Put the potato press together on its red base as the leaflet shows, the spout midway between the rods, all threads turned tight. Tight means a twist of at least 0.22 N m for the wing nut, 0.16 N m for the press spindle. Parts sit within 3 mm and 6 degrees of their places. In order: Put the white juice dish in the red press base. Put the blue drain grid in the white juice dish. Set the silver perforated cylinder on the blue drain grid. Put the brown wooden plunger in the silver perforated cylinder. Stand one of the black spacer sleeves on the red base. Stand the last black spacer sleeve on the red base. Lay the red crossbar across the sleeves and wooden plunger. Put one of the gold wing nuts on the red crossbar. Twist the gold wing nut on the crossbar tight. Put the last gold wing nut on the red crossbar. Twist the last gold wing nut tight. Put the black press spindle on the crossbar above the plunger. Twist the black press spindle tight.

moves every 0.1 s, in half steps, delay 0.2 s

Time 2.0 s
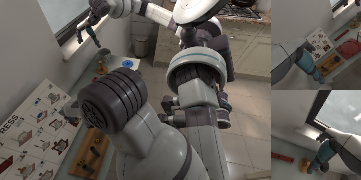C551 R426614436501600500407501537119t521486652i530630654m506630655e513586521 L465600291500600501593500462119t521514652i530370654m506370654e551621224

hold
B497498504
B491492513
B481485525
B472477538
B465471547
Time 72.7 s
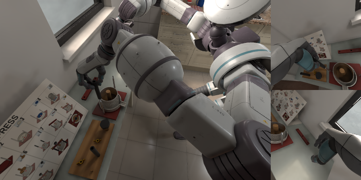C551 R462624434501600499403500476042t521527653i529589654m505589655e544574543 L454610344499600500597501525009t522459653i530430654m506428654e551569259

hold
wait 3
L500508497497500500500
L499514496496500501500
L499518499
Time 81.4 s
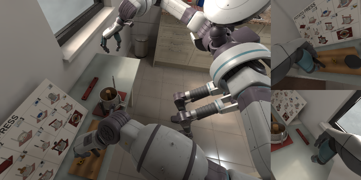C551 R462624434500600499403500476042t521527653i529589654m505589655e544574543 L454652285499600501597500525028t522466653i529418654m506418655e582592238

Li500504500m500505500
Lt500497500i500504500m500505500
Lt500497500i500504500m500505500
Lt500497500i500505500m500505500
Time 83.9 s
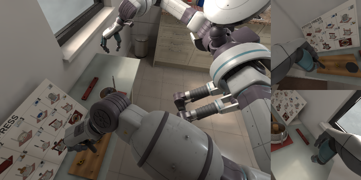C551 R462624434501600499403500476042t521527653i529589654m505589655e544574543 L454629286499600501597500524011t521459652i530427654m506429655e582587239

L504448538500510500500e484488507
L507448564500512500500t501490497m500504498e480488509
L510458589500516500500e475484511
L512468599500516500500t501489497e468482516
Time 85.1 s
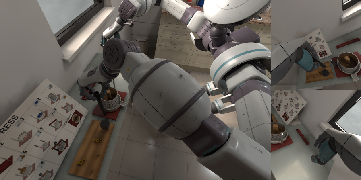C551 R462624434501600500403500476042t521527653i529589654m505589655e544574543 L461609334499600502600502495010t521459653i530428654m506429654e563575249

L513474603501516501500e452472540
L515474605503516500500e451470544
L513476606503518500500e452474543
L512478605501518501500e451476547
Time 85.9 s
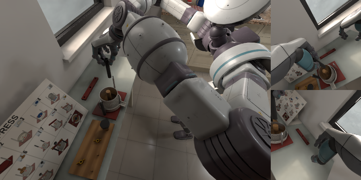C551 R462624434501600500403500476042t521527653i529589654m505589655e544574543 L466600378498600503596503471010t521459653i530428654m506429654e543564268

L503542525501510501500
L503540508
L501532499501502499500
L500520500e497514497
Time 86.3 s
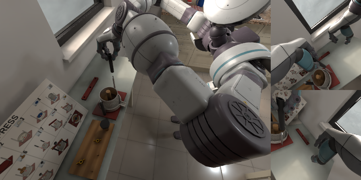C551 R462624434501600499403500476042t521527653i529589654m505589655e544574543 L467606387498600504593503463010t521459653i530428654m506429654e540565271

Le497512497
hold
L500500500
hold
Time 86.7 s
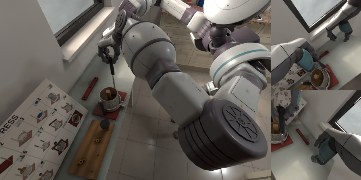C551 R462624434500600499403500476042t521527653i529589654m505589655e544574543 L467609387498600504593503463010t521459653i530428654m506429654e539567270

Lt502489497
hold
hold
L499506499494500500500
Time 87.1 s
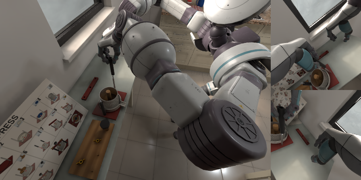C551 R462624434501600499403500476042t521527653i529589654m505589655e544574543 L467610387498600504593503463010t521459653i530428654m506429654e539567270

L499514499489500500500
L497518500
L499518501
L500520497
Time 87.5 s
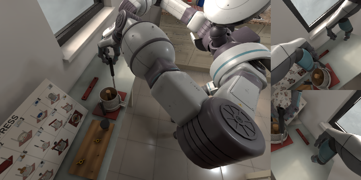C551 R462624434500600499403500476042t521527653i529589654m505589655e544574543 L467611387498600500593501463010t521459653i530428654m506429654e538566272

L501520499
L500520500
L499518501
L500516500
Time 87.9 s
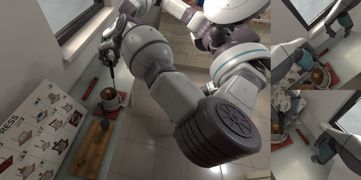C551 R462624434500600499403500476042t521527653i529589654m505589655e544574543 L467616387498600499593501463010t521459653i530428654m506429654e538568272

L500514500
hold
hold
hold
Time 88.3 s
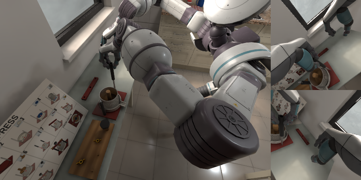C551 R462624434500600499403500476042t521527653i529589654m505589655e544574543 L467619387498600499593501463010t521459653i530428654m506429654e537569271

hold
hold
L500518500e496516499
L500540500
L500562500
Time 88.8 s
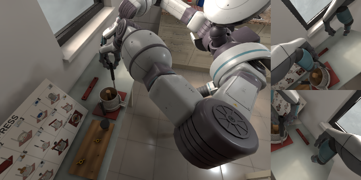C551 R462624434500600499403500476042t521527653i529589654m505589655e544574543 L467620387498600499593501463010t521459653i530428654m506429654e537570271

L500570500
L500574500e492534500
L500576500e492540497
L500572500e493534499
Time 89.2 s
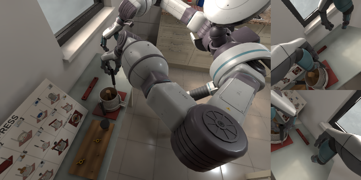C551 R462624434500600499403500476042t521527653i529589654m505589655e544574543 L467634387499600499593501463010t521459653i530428654m506429654e536575271

L500566500e493532499
L501554499
L501536501
L501524501
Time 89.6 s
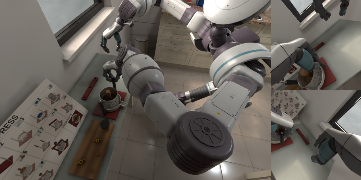C551 R462624434500600499403500476042t521527653i529589654m505589655e544574543 L467648387498600499593501463010t521459653i530428654m506429654e534582271

L500514500
hold
hold
L500504500
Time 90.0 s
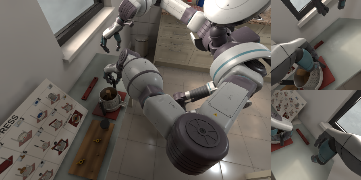C551 R462624434500600499403500476042t521527653i529589654m505589655e544574543 L467651387498600499593501463010t521459653i530428654m506429654e534584271

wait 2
Lt501494499i499503499m500502499
Lt500501500i500500501m500501500
Li500499500m500499500
hold
Lt500501500i500499499m500498500
Li500498500
Lt500505500i500494500m500494500
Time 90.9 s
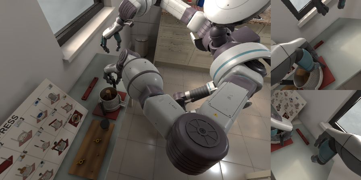C551 R462624434501600499403500476042t521527653i529589654m505589655e544574543 L467652387498600499593501463013t521461653i530427654m506428654e534584271

Lt500506500i500492501m500489500
Lm500492500
Lt500502500
Lt500499500
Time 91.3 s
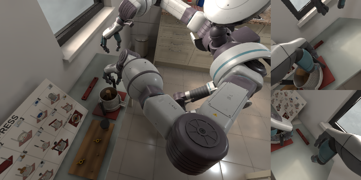C551 R462624434500600499403500476042t521527653i529589654m505589655e544574543 L467652387498600499593501463027t521466653i530419654m506418654e534584271

hold
Lt500499500
Li499500500
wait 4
L500488500
L500466500
L500438500e506476500
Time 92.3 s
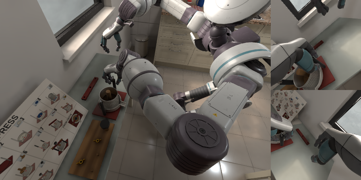C551 R462624434501600499403500476042t521527653i529589654m505589655e544574543 L467651387498600499593501463027t521466653i529419655m506418655e534583271

L500412500e508464500
R494506494 L500404494e511460500
R482516482500504500500 L499410487500496500500e516458496
R464532468500510500500 L496434465500492500500e524472484
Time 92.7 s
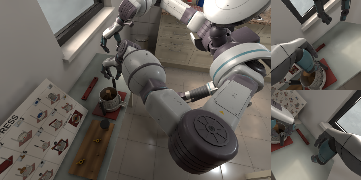C551 R462625434500600499403500476042t521527653i529589654m505589655e543574542 L467635387498600499593502463027t521466653i529419655m506418655e536576270

R449544455500516500500 L494458435499490499500e537492466
R440554447500518500500 L491478410500490497500
R437556441501518501500 L490490397501490499500
R437556441501518501500 L490496391500488500500e563520442
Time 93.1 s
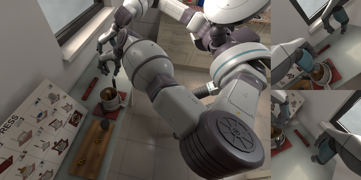C551 R452633426501600499401501485042t521527653i529589654m505589655e533576532 L466624375499600499595501469027t521466653i529419655m506418655e543574264

R436556442501518501500 L491500393500488500500e563526445
R435556444500520503500 L491502393500488500500e562522452
R435558441500520503500 L491500393500488500500e561522456
R435556441500518503500 L491498393500488500500
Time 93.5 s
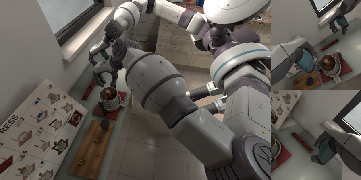C551 R439645413501600500400501499042t521527653i529589654m505589655e521580516 L464624352499600500597501477027t521466653i529419655m506418655e557578252

R436556442499518501500 L490500391500488500500
R442562448500518500500e460536413 L490500391500488500500
R447566454501516501500e469532421 L491500393499488499500
R460564463500514503500e477534438 L491500393499488499500
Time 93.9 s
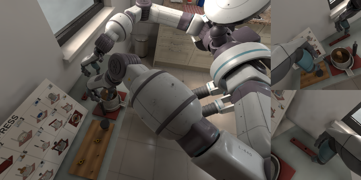C551 R426657401502600499401502512042t521527653i529589654m505589655e512587497 L462624329499600500599501486027t521466653i529419655m506418655e570582245

R476552479500512503500e486526458 L491498393500488500500
R489538492500508503500 L491498393500488500500
R494528497500506503500 L492498391500488500500
R497520500 L491498393500488500500
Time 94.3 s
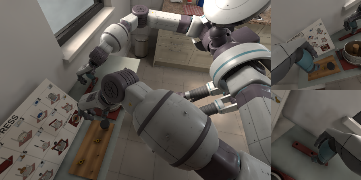C551 R420668396501600499402501520042t521527653i529589654m505589655e508593487 L460624306499600500600501494027t521466653i529419655m506418655e580586240

L491500395500488500500
L491500404500490500500e524518490
L493498422500492500500e518516493
L495500442500492500500
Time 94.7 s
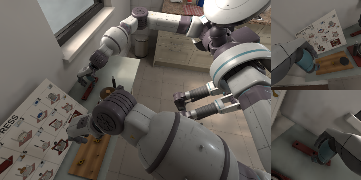C551 R419671396500600499402501522042t521527653i529589654m505589655e508594486 L458623285499600501600501502027t521466653i529419655m506418655e587588237

L497500458499494501500
L497500472
L499500487
hold
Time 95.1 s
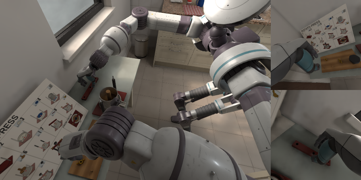C551 R419671396500600499402501522042t521527653i529589654m505589655e508594486 L457623275499600501600501506027t521466653i529419655m506418655e589590236

hold
hold
R503516500500502500500
R503530500
R501532501
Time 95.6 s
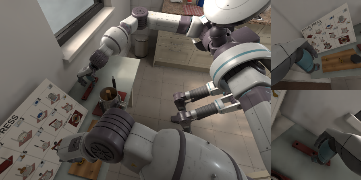C551 R420672396500600499403501522042t521527653i529589654m505589655e508595486 L457623274499600501600501506027t521466653i529419655m506418655e589590236

R499522501
R501516501
R501510499
R500504500
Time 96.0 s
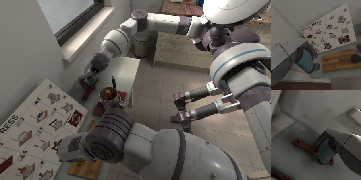C551 R420677396501600499403501523042t521527653i529589654m505589655e508598486 L457623274499600501600501506027t521466653i529419655m506418655e589590236

hold
Rt500502500m500498500
Rt500505500i500496500m500495500
hold
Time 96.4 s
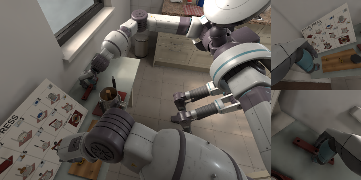C551 R420678396500600499403501523042t521527653i529589654m505589655e508599486 L457623274499600501600501506027t521466653i529419655m506418655e589590236

Rt500504500m500495500
Rt500503500i500497500m500495500
Rt500503500i500497500m500495500
Rt500503500i500497500m500500499
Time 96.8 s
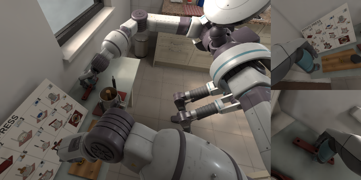C551 R420678396500600499403501523032t521532653i529585654m505583655e508599486 L457623274499600501600501506027t521466653i529419655m506418655e589590236

Rt500504500i500497500
Rt500499500i500497500
Rt499500500i500501500m501500500
Rt501508498i500496499m501497500
Rt502518495i500491497m501494498
R500498500t502523493i500486496m500492498
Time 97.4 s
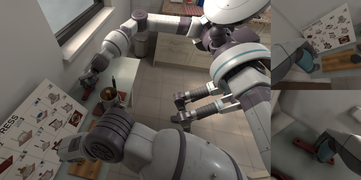C551 R420678396500600499403501523030t521533653i529582654m506583654e508599486 L457623274499600501600501506027t521466653i529419655m506418655e589590236

R500484500e500484500
R500466500i500486496m500492498
R501458499
R501464499
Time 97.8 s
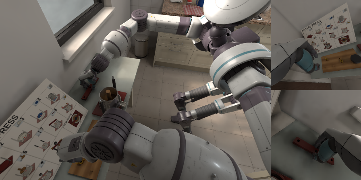C551 R420676396500600499403501523025t522536652i530581654m506582654e508596486 L457624274499600501600501506027t521466653i529419655m506418655e589590236

R500478500
hold
hold
hold
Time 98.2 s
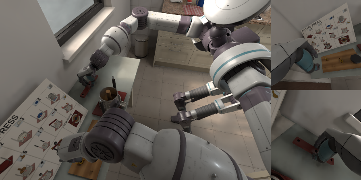C551 R420670396500600499403500523025t522536652i530581654m506581654e508594487 L457623274499600501600501506027t521466653i529419655m506418655e589590236

R514482489
R530462476501502499500
R545442463e500464489
R552432456e501454487
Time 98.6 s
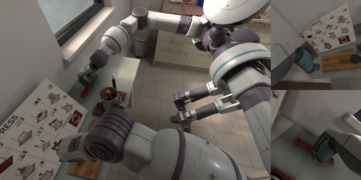C551 R422668395501600499403501523025t522536652i530581654m506581654e508593486 L457624274499600501600501506027t521466653i529419655m506418655e589590236

R558424450501502501500e501450482
R562424449e500452475
R563422447e501450473
R562422449503502500500
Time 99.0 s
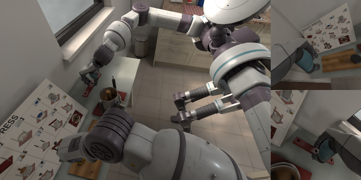C551 R433654385500600500403500524025t522536652i530581654m506581654e508583483 L457623274499600501600501506027t521466653i529419655m506418655e589589236

R562420449
R562422449
R562424449e505452466
R561434450503502500500e505454460
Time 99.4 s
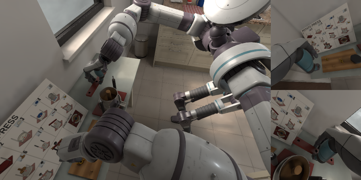C551 R446638375499600501403499525025t522536652i530581654m506581654e508574477 L457623274499600501600501506027t521466653i529419655m506418655e589589236

R554456457e504466465
R542486466e500486469
R523512480501502499500e497502477
R508528491e496512487
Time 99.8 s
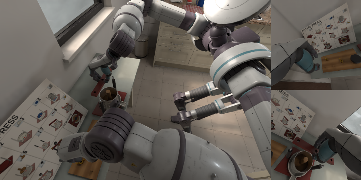C551 R458627365499600502403498526025t522536652i530581654m506581654e509567470 L457623274499600501600501506027t521466653i529419655m506418655e589589236

R503528497e496514496
R500518500e497510500
R500506500e499504499
hold
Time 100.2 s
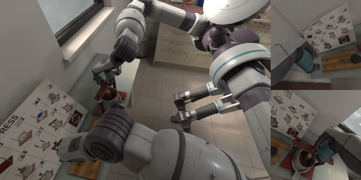C551 R460632364500600503404499527025t522536652i530581654m506581654e508569468 L457623274499600501600501506027t521466653i529419655m506418655e589590236

hold
hold
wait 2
R501506501
R503514503500500503500
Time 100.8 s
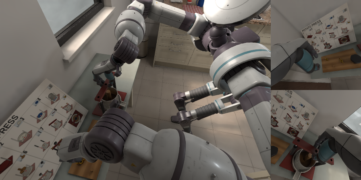C551 R460633364500600503404499527025t522536652i530581654m506581654e508570468 L457623274499600501600501506027t521466653i529419655m506418655e589590236

R503520503t501520494m500492496
R501518501
R500518500
R500518500
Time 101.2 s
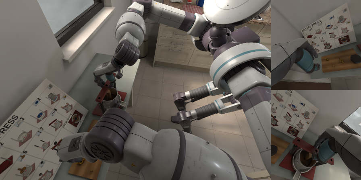C551 R460637364498600503404498527025t521536653i530581654m506581654e508572469 L457623274499600501600501506027t521466653i529419655m506418655e589590236

R500520500e499506499
R500520500e499504496
R500518500e499506499
R500514500e499508504
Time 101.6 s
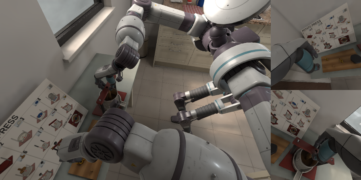C551 R460641364498600503404498527025t521536653i530580654m506581654e507573468 L457623274499600501600501506027t521466653i529419655m506418655e589589236

Re500502503
hold
hold
hold
